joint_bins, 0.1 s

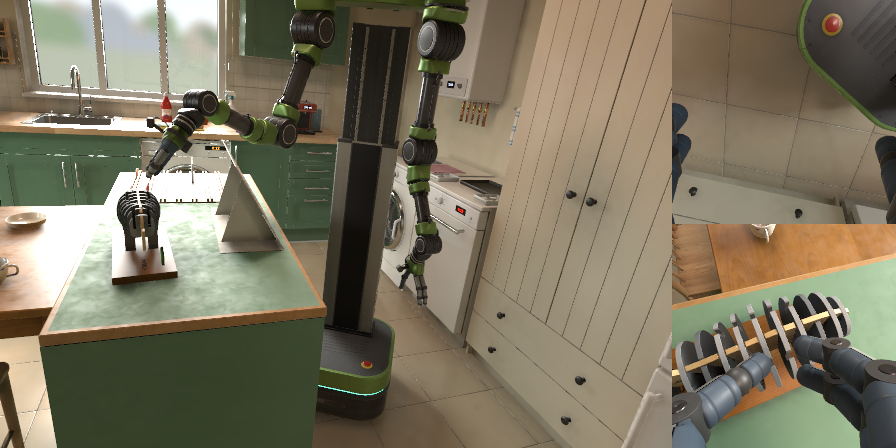R joints 25 17 96 5 -67 122, 605 -524 1108, 11 -56 -82, -94 -32 9, 16, tips 0 -18 146, 12 16 146, -12 16 146. L joints 35 -9 40 0 -66 0, 145 266 628, 8 5 -100, -82 -56 -10, 126, tips 0 75 145, 12 -74 147, -12 -74 147. Torso joints 803. Base. Camera 1662 183 1427, -93 -15 -34, -19 98 9

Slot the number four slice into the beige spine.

134 121 137 126 126 132 32 128 128 128 128 128 128 128 128 128 128 128 128 128 128 128 255 128 128 128 128 128 128 128 128 128 128 128 128 128
